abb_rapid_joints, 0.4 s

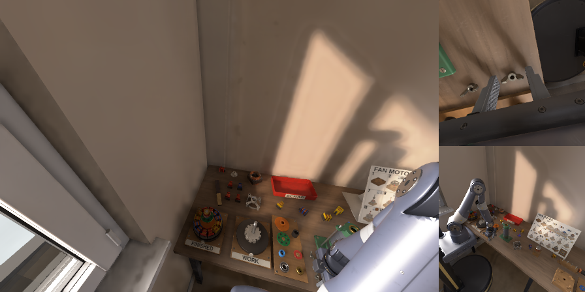R joints 31 40 125 0 15 -125, 295 -139 18, 1 0 -100, -100 -7 -1, 43. Torso joints 523. Base. Camera 24 179 764, 77 24 -59, 30 -95 0
MoveAbsJ [30.7,40.5,124.6,0.3,14.5,-125.2], vmax, fine, tool0;
g_MoveTo 43.4;
Set_torso [522.5];
Set_base [0.0,0.0,0.0];

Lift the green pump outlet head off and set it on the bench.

MoveAbsJ [30.6,37.3,124.8,0.2,17.5,-125.0], vmax, fine, tool0;
Set_base [0.1,0.1,0.0];
